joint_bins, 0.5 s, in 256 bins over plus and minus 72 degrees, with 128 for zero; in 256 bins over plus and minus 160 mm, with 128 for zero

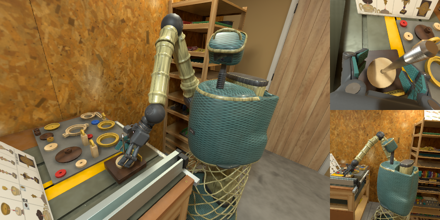R joints 155 -6 45 121 -89 -36 113, 634 144 953, 64 3 -77, 5 -100 0, 90. Torso joints 474. Base. Camera 658 668 1401, -34 -84 -41, -93 36 4

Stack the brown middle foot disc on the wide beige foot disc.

133 139 134 118 154 111 103 173 129 128 128 128
